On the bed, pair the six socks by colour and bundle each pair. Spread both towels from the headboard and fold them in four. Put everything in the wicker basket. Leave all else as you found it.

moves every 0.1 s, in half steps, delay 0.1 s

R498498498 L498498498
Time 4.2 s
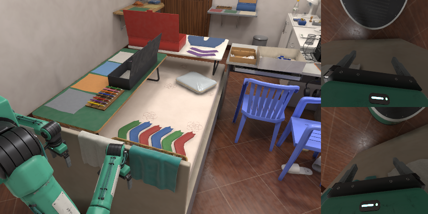C536 R451747428500600499416501554110e438708339 L368738455499600500415499553110e283690491

R498496498 L498496498
R498490500e500490502 L498490500e500490500
R500478500e500480502 L500480500e500478500
R500468500e500468502 L500468500e500468500
R498460498e500462502 L500460498e500462500
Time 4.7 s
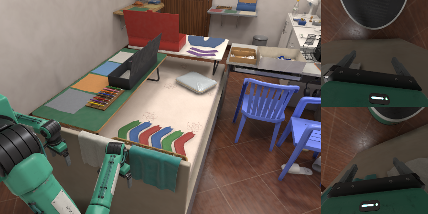C536 R451744428500600499416501554110e438706339 L368735456499600500415499553110e283688491

R498452498e502458502 L498452498e500456502
R498444498e502456504 L498444498e502454504
R500448500e502456504 L498448498e502456502
R500454500e500456502 L500454500e502456500
R500454498e500456502 L498456500e500456500
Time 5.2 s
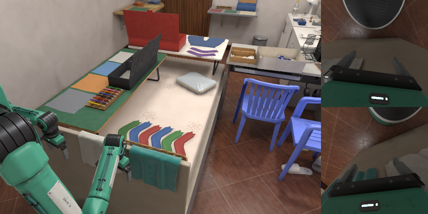C536 R451731428500600499416501554110e438695339 L368723455499600500415499553110e284677491

R498454498e500456502 L498456500e500456500
R498456498e500456502 L498456498e500456500
R498456500e500456502 L500454498e502456500
R500452500e500456502 L500452498e502456502
R498454500e500456502 L498456498e500456500
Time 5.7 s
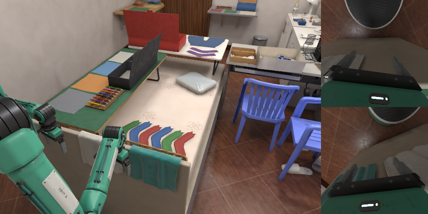C536 R451720428500600499416501554110e438684339 L368711455499600500415499553110e284666491

R498454498e500456502 L498456500e500456500
R498458498e500456502 L498458500e500456500
R500456498e500456502 L500456498e500456502
R500454498e500456502 L498456498e500456500
R498454498e500456502 L498454498e500456500
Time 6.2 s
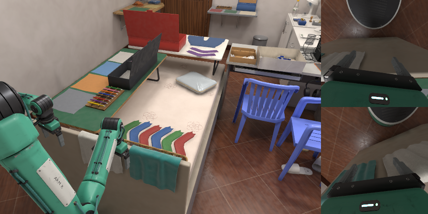C536 R451708428500600499416501554110e438672339 L368700455499600500415499553110e284654491

R498454500e502456504 L498452498e500456502
R498454500e502456504 L498454498e502456502
R500456500e500458502 L500456500e500456500
R498454498e500456502 L500456500e500456500
R498456498e500456502 L498458498e500456500
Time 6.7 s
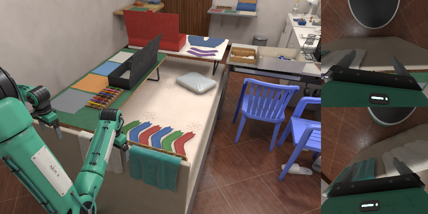C536 R451697428500600499416501554110e438661339 L368688456499600500415499553110e284643491

R498456498e500456502 L498458498e500456500
R498462498e498456502 L498460498e500456500
R498468498e498458500 L500468500e500458498
R500478498e498472502 L498480498e498472498
Re500488502 L498490498
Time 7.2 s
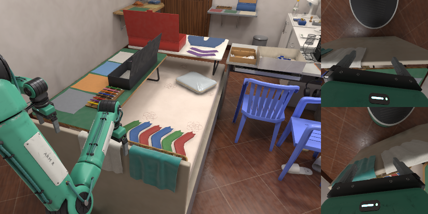C536 R451687428500600499416501553110e438650338 L369679456499600500415499553110e284631491

hold
hold
R498496500
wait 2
B500497501
B501492502
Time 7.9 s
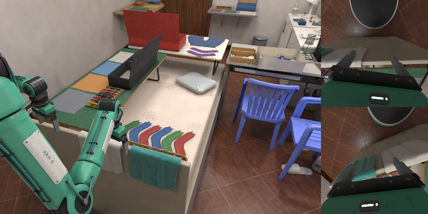C536 R451687428500600499416501554110e438648339 L368678455499600500415499553110e283630490

B502485503
B503478504
B503470505
B504464507
B505458508
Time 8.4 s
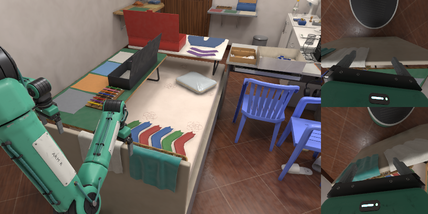C536 R458687426500600499415501552110e447648336 L375678452499600500415500552110e290630486

B506452510
B506446511
B507441512
B507437512
B508434513
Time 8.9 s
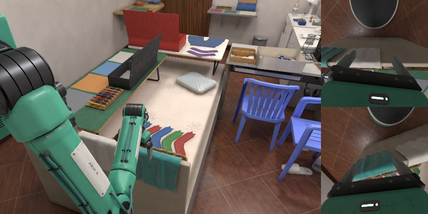C536 R480687419500600499413501549110e471648329 L396678442499600500413500549110e310630473

B508431513
B509428514
B509426515
B509424515
B509424514
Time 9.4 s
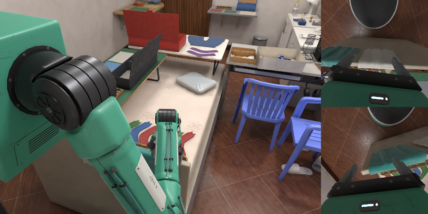C536 R511687411500600499411501545110e507648320 L426678430499600500411499545110e338630456

B509425515
B509426515
B508427514
B508430513
B508433513
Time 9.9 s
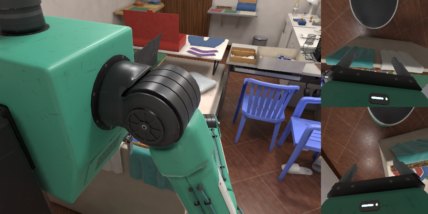C536 R545687404500600499408501540110e545648313 L459678418499600500408499540110e369630440

B508436513
B507440512
B507446511
B506451510
B505456508
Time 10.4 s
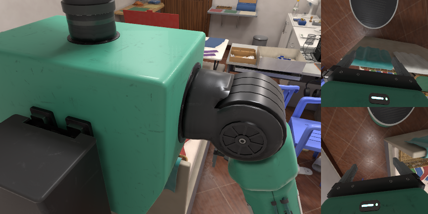C536 R573687399500600499407500536110e577648309 L486678410499600500407499536110e396630428

B504463507
B503469506
B503476505
B502483503
B501490502
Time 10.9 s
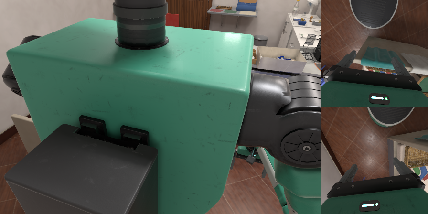C536 R589687397500600499406500534110e595648307 L502678405499600500406499534110e411630421

L496498500
hold
hold
hold
hold
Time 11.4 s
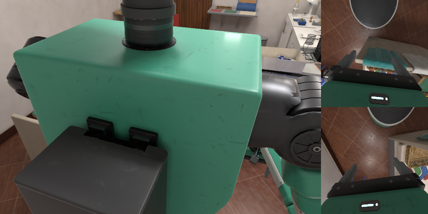C536 R591687397500600499406501533110e598648306 L504678405499600500406499533110e413630420

hold
B500498503
B501493508
B501487516
B502481523
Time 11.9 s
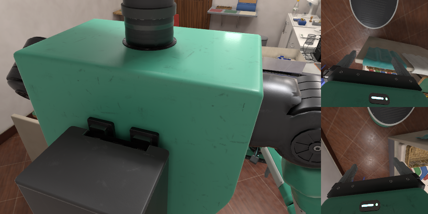C536 R591687398501600499405501532110e599648307 L504678405499600500405500532110e414630419

B502474531
B503468537
B504463544
B505458551
B506453557
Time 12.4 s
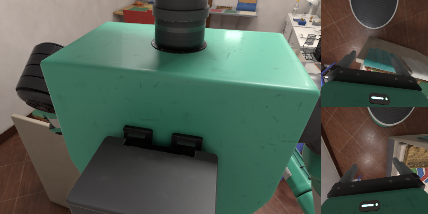C536 R595687405501600499402501521110e614648317 L508678403499600500402500521110e416630406

B506449562
B507445567
B508440572
B509437576
B509434580
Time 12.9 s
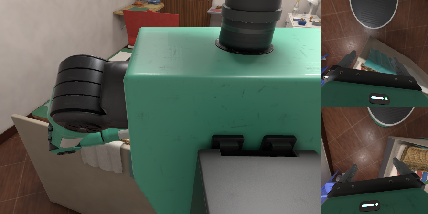C536 R600687422501600499400501498110e638648340 L515678400500600499400500498110e425630382

B510432583
B510430585
B510429587
B511428588
B511427588
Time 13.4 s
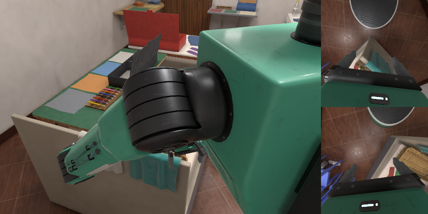C536 R600687445501600500405501469110e661648378 L526678399500600499405499468110e445630355

B511427588
B510428587
B511429586
B510431584
B510434581
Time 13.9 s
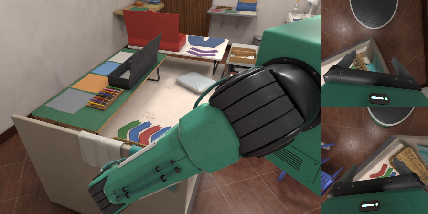C536 R593687469501600500420501441110e672648424 L538678401500600499420499440110e474630335

B509437577
B508439573
B507443569
B507447564
B506451559
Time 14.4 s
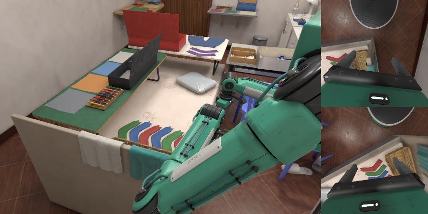C536 R581687486501600500439501421110e669648464 L546678406500600499439499421110e503630325

B505456553
B504462547
B504467540
B503473533
B502479526
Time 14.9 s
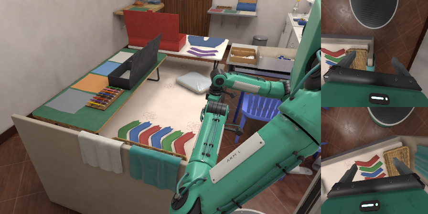C536 R570687496501600500454501411110e661648490 L551678411500600499455499411110e524630322

B501485518
B501490511
hold
B501494501
B502487501
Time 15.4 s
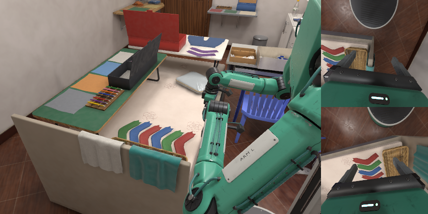C536 R566687498501600500460501408110e657648498 L552678412500600499460499408110e530630323

B504478503
B505470503
B507461504
B508454505
B509448506
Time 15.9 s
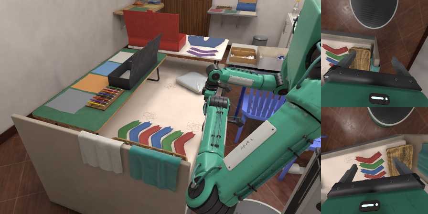C536 R568687509501600501461501408110e659648511 L555678423500600499461500408110e534630334

B510442506
B511436506
B512433507
B513430507
B513428508
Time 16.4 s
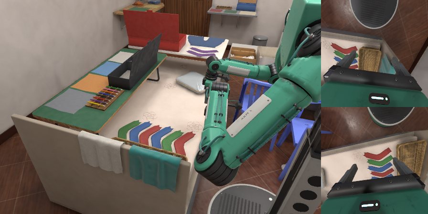C536 R572687535501600501463501407110e664648542 L561678448500600499463500407110e543630362

B513427508
B513427508
B513428507
B513431507
B512434507
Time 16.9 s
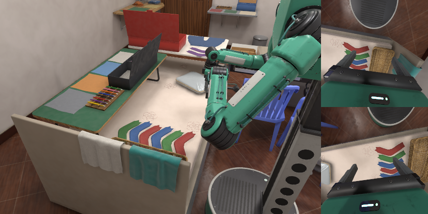C536 R578687574501600500465501406110e668648580 L568678487500600499466499406110e552630397

B511439507
B510445506
B509451505
B507457504
B506465504
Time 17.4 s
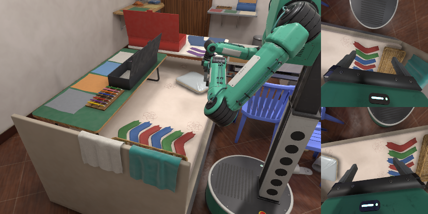C536 R580687603501600500468500405110e671648611 L573678516500600499468499405110e559630425

B505473503
B503482502
B502490501
hold
hold
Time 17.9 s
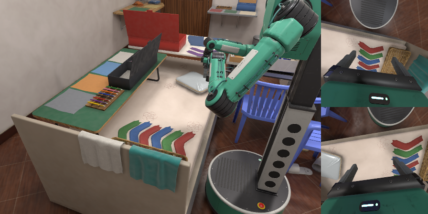C536 R582687615501600500468500405110e672648623 L575678528500600499469499405110e562630437

hold
hold
hold
R486496495500502502460 L484498503500498502460
R467494488502504502460 L462498505500496504460
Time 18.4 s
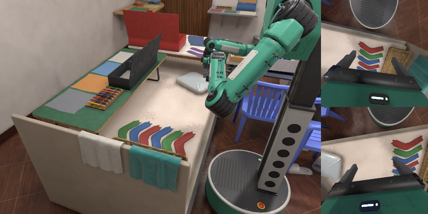C536 R581687615501600500468501405110e672648624 L575678528500600499469499405110e562630437

R445492482502506504460 L436498509500494504460
R430490479502508506461 L421498512502494506460
R422488476503510508500 L413496512503492508476
R422486476505510508500 L413496512503492508500
R424486475504510506500 L413494514501492508500e473478514
